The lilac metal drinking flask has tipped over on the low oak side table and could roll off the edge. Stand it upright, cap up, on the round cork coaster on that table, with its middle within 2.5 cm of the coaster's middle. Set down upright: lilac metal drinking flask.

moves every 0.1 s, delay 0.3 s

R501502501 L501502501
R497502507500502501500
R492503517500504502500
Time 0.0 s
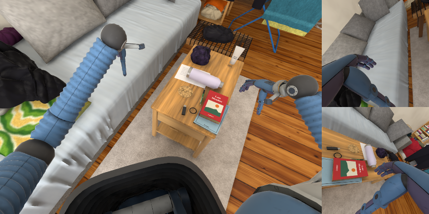C557 R614656362500600500473500596116t515473639i523611642m506611642r489611637e660632229 L460642403500600500527500404116t515527639i523389642m506389642r489389637e401645293

R486504529500507503500
R480504539500510505500
R477504544501511505500 L500502501
R476505546501512505500
R475506546501512506500
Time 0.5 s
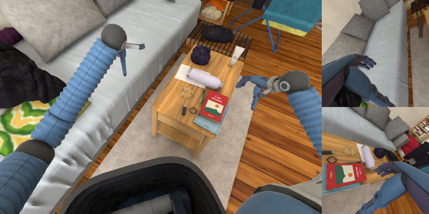C557 R609656371497600500480499598116t515473639i523611642m506611642r489611637e658635236 L460642403500600500527500404116t515527639i523389642m506389642r489389637e402645293

R475506546501511506500
R476507546501511505500 L501502501
R476508546501512505500
R476510546501513506500
R476511545501513506500
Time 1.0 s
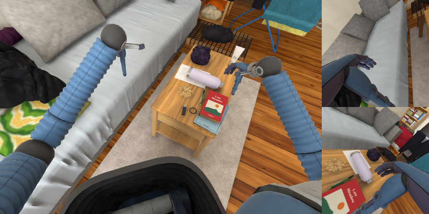C557 R596658395487599503502497600116t515473639i523611642m506611642r489612637e648645260 L460642403500600500527500404116t515527639i523389642m506389642r489389637e401645292

R476514544502514507500
R477518542502516507500
R481522536501516507500
R485523529501516507500
R491523519501513506500
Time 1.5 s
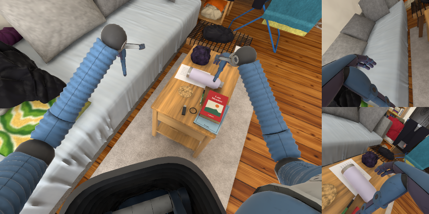C557 R583663419477597509527498596116t515473639i523611642m506611642r489612637e628655281 L460642402500600500527500404116t515527639i523389642m506389642r489389637e402645292

R495522510501509503500
R499516504501505501500
hold
R501504501500500500500
hold
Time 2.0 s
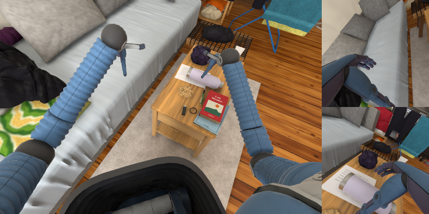C557 R576672433470594516546500589116t515473639i523611642m506611642r489612637e612662291 L460641403500600500529500404116t515527639i523389642m506389642r489389637e404644292

hold
L500502501
hold
R502504501
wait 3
R500510501t500502501i500497500m500497500r500497500
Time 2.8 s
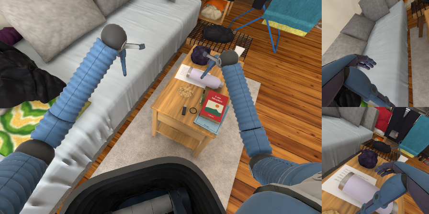C557 R576674433470594516547500588116t515473639i523611642m506611642r489612637e611663291 L460641403500600500529500404116t515527639i523389642m506389642r489389637e404644292

R500520501t500504502i500495500m500495500r500495500
R500530501i500495500m500495500r500495500
R500536502t500504502i500495500m500495500r500495500
R500538501500500501500t500505501i500495500m500495500r500495500
R500536500t500506501i500495500m500495500r500495500
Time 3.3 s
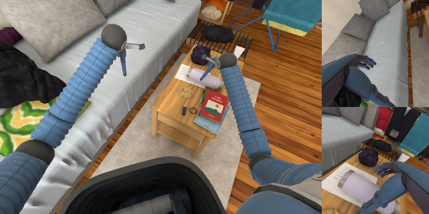C557 R577679430470594516548500588116t515476640i523607642m506607642r490608637e609664286 L460642402500600500527500404116t515527639i523389642m506389642r489389637e402645292

R500529501t500505500i500495500m500495500r500495500
R500521501t500507500i500495500m500495500r500495500
R500511501t500506503i500495500m500495500r500495500
Rt500509499i500495500m500495500r500495500
Ri500495500m500495500r500495500
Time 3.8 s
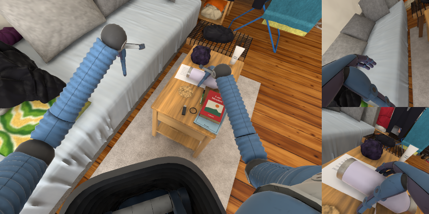C557 R576695433469594516547500588101t515483641i523598642m506599642r490599637e608666286 L460641403500600500529500404116t515527639i523389642m506389642r489389637e404644292

Ri500495500m500495500r500495500
Rt499499499i500495500m500495500r500495500
Ri500495500m500495500r500495500
Rt500502497i500495500m500495500r500495500
Rt501504499i501500500m500495500r500495500
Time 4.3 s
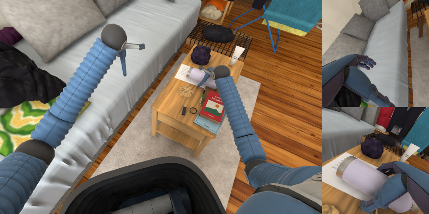C557 R576696433469594516547500588082t515493642i523590642m506591642r490591637e607666285 L460641403500600500529500404116t515527639i523389642m506389642r489389637e404644292

Rt501501500m501500500r500495500
Rt500512504i499493500m500497500r500499500
Rt500524506i498485499m500493499r500497500
Rt500532506i498481498m500490498r500496499
Rm500490498r500495499
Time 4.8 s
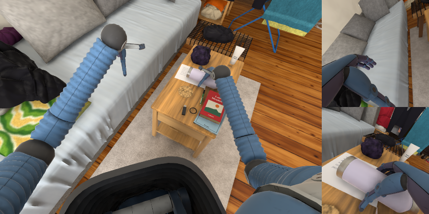C557 R576696433469594516547500588083t515490641i524589642m506587642r490586637e607666285 L460641403500600500529500404116t515527639i523389642m506389642r489389637e404644292

Ri499480497m500489498r500494499
R501501501t500525503
R500492501
R499481500500499499500
R497469499501497495500
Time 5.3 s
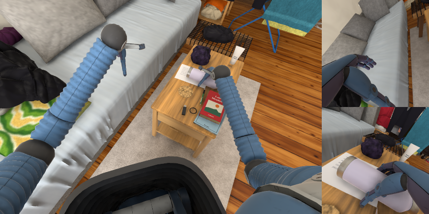C557 R576696433469594516547500588075t515497644i523587642m506586642r489586637e607666285 L460641403500600500529500404116t515527639i523389642m506389642r489389637e404644292

R495462497502494490500
R493465495502491486500
R492472494502490484500
R491479494502490484500
R490482494503490484500e518490505
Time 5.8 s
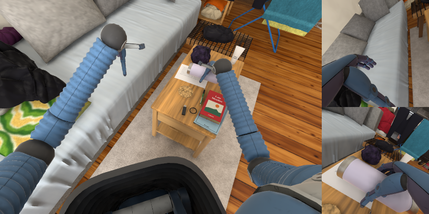C557 R575683432478596516541494591075t514497644i523587642m506586642r489586637e610665287 L460641403500600500529500404116t515527639i523389642m506389642r489389637e404644292

R490485493503490484500e518489505
R490486493502490484500
R489488493502490485500t501523503
R489491493502489485500
R490492493503489484500
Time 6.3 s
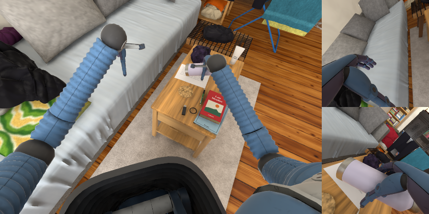C557 R571672428505598519520480596075t514497644i523587642m506586642r489586637e619660290 L460641403500600500529500404116t515527639i523389642m506389642r489389637e404644292

R490493493503490484500
R489494492502490485500
R489495493502490485500
R490496493503490485500
R490497493503490485500
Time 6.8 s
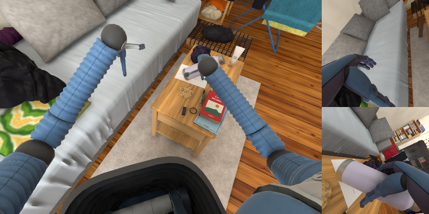C557 R567668421530592527496473596074t514497645i523587642m506586642r489585637e624656288 L460642402500600500527500404116t515527639i523389642m506389642r489389637e402645292

R490499493502490485500r500496500
R490499493502490485500e510490507
R489500493502490485500e510490507
R490501493503490485500e509491506
R490503493503490485500e507493505
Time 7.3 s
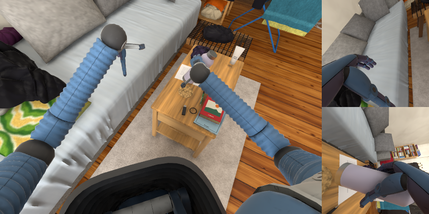C557 R562665418549578538470474592074t515497645i523587642m506586642r489583637e629651290 L460642402500600500527500404116t515527639i523389642m506389642r489389637e402645292

R491504493502490485500t499522502m499490498r501496500e507493505
R491505494502490485500e506493505
R491506494502490485500e506493505
R492507494502490485500e506493505
R492509494503490485500e506493504
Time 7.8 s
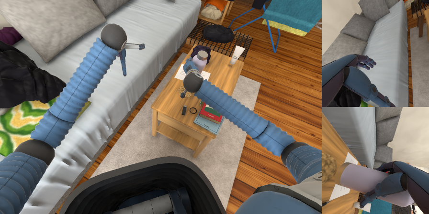C557 R558664417560560553446482582075t515496644i523587642m506586642r490582638e636646296 L460641403500600500529500404116t515527639i523389642m506389642r489389637e404644292

R493511495503491485500
R494513496502492487500
R496515497501494492500
R498516499500497496500
R499511500
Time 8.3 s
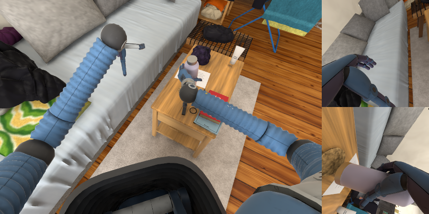C557 R554667415564538566429496571076t515495643i523587642m506586642r490582638e639643298 L460641403500600500529500404116t515527639i523389642m506389642r489389637e404644292

Rt499523503r500497500
hold
hold
hold
hold
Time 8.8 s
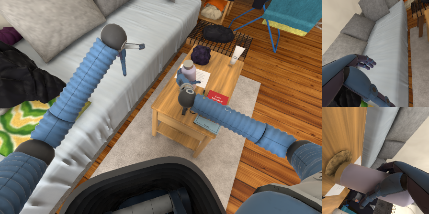C557 R553672414564534569426500568077t515495643i523587642m505586642r490582638e639643297 L460641403500600500529500404116t515527639i523389642m506389642r489389637e404644292

hold
hold
R500498501499500504500
R500496500497500508500
R500497500495500512500t498523503m500491498
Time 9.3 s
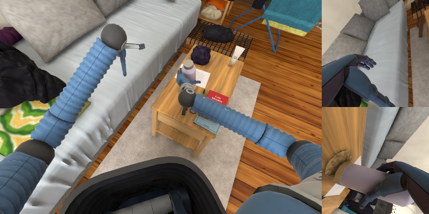C557 R553672414564534569426500568077t515495643i523587642m505586642r490582638e639643297 L460641403500600500529500404116t515527639i523389642m506389642r489389637e404644292

R500500499494500514500
R501502500495500512500
R501504500497500509500e505495500
R501504500498500505500
hold
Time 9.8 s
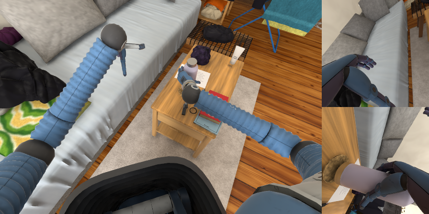C557 R552671414557550566427493568077t514494643i523587642m505586642r490582638e642642296 L460641403500600500529500404116t515527639i523389642m506389642r489389637e404644292

hold
R500500501
hold
R500503501
R500506500
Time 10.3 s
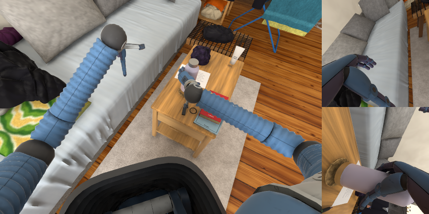C557 R553673411555554564429490570077t514494643i523587642m505586642r490582638e641641291 L460642402500600500527500404116t515527639i523389642m506389642r489389637e402645292

R500507500
R500507500
R500507501
R500507501t499522504
R500506501
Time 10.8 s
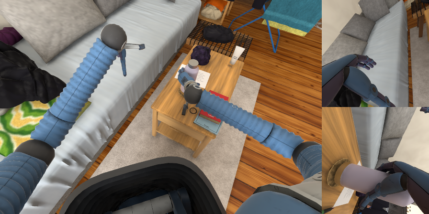C557 R553675411555554564429490569077t514494643i523587642m505586642r490582638e641642291 L460642402500600500527500404116t515527639i523389642m506389642r489389637e402645292

R500501500
hold
hold
hold
hold
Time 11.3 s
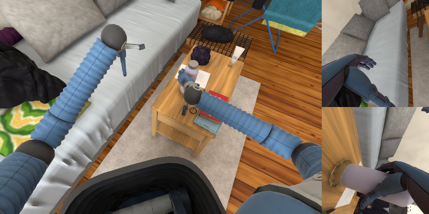C557 R553677411554555564429490570076t513495643i523587642m505586642r489582638e640643290 L460642402500600500527500404116t515527639i523389642m506389642r489389637e402645292

hold
R500502501t501518503i498484498m501492499
R500502501501500500500t500507502i499493500m500497500r500499500
Rt500500501i500501500m499500500r500501500
R500502500500500500500t500499502m500501500
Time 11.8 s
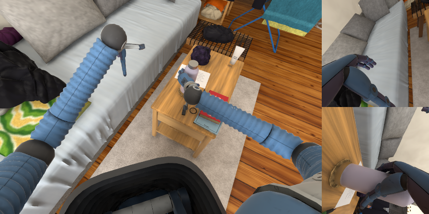C557 R553677411555555564429490570076t513495643i523587642m505586642r489582638e640643290 L460642402500600500527500404116t515527639i523389642m506389642r489389637e402645292

Rt500500501i500501500r500501500
Rt500497498i500501500m500501500r500501500
Rt500496498i500502500m500503500r500503500
Rt500494498i500507500m500508499r500508499
R500502501t501489498i500511499m500512499r500514499
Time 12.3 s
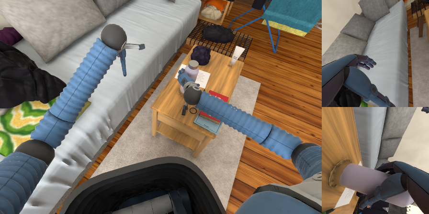C557 R553676411555554564429490570080t514494645i523589643m506587643r489584638e640643290 L460642402500600500527500404116t515527639i523389642m506389642r489389637e402645292

Rt501487498i500512500m500513500r500517499
Rt501487497i500511500m500512500r500515500
Ri500510500m500511500r500512500
Rr500507500
hold
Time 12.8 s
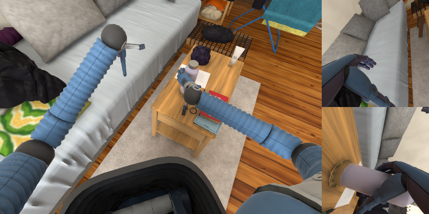C557 R553676411555554564429490569108t514480641i523602642m505603642r489602637e640643290 L460642402500600500527500404116t515527639i523389642m506389642r489389637e402645292

hold
Rt500499500
hold
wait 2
R496501495
R490500488
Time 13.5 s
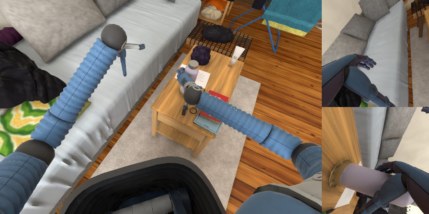C557 R553676411555554564429490569116t515473639i523610642m506611642r489611637e640643290 L460642402500600500527500404116t515527639i523389642m506389642r489389637e402645292

R482497479
R476493473
R473486469
R473480468e487510498
R476477471e488508502
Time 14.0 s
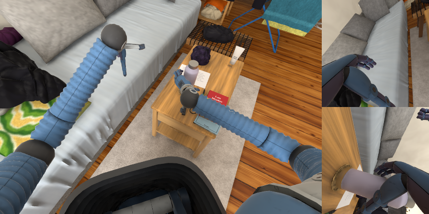C557 R547675404554554564429489569116t515473639i523610642m505611642r489611637e639645289 L460642402500600500527500404116t515527639i523389642m506389642r489389637e402645292

R480476477
R486480484
R491484490
R496492495
hold
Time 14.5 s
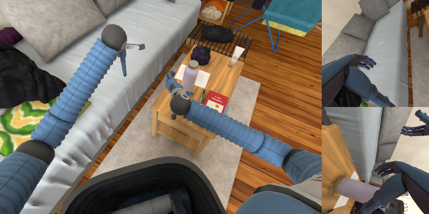C557 R534663390554554564429489569116t515473639i523610642m505611642r489611637e634650287 L460642403500600500527500404116t515527639i523389642m506389642r489389637e402645292

R500502500
R500502501
hold
hold
hold
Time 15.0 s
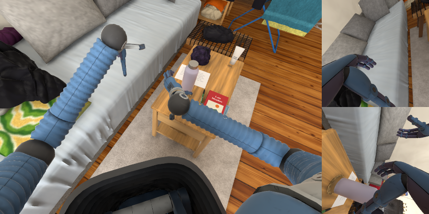C557 R532659387555554564429490569116t515473639i523610642m505611642r489611637e632651288 L460642403500600500527500404116t515527639i523389642m506389642r489389637e402645292

hold
hold
hold
hold
hold
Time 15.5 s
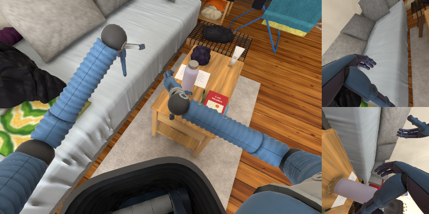C557 R532659387555554564429490569116t515473639i523610642m505611642r489611637e632651288 L460642402500600500527500404116t515527639i523389642m506389642r489389637e402645292

done
